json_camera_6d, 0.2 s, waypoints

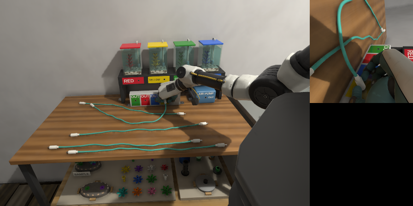R 47 -9 926, -9 38 92, -98 12 -15, 6, tips 22 31 107, 18 59 108, 7 45 63, -10 43 56, -22 42 50. Base. Camera 466, -4 -88 -48
{"arm": {"position": [0.047, -0.009, 0.926], "rotation": [0.169, 0.917, -0.362, -0.981, 0.123, -0.148], "gripper": 0.006, "thumb": [0.022, 0.031, 0.107], "index": [0.018, 0.059, 0.108], "middle": [0.007, 0.045, 0.063], "ring": [-0.010, 0.043, 0.056], "little": [-0.022, 0.042, 0.050]}, "base": [0.000, 0.000, 0.000]}

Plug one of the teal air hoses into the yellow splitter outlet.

{"arm": {"position": [0.049, 0.000, 0.916], "rotation": [0.096, 0.923, -0.373, -0.995, 0.078, -0.065], "gripper": 0.011, "thumb": [0.019, 0.029, 0.107], "index": [0.017, 0.065, 0.108], "middle": [0.007, 0.044, 0.069], "ring": [-0.010, 0.041, 0.061], "little": [-0.021, 0.040, 0.055]}, "base": [0.000, 0.000, 0.000]}
